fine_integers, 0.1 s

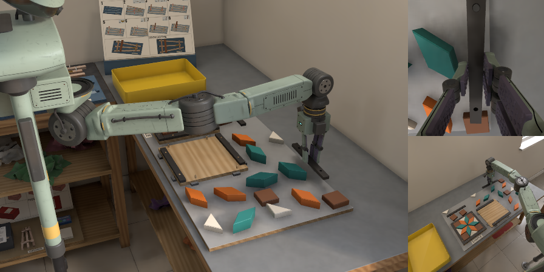R 889 -196 76, 0 -1 -100, 100 -7 0, 18. Base. Camera 128 -1296 886, 31 81 -49, 93 -36 -1
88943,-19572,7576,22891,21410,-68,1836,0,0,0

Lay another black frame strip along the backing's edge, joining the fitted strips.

86282,-18643,8429,24410,19737,-47,855,3,-2,0
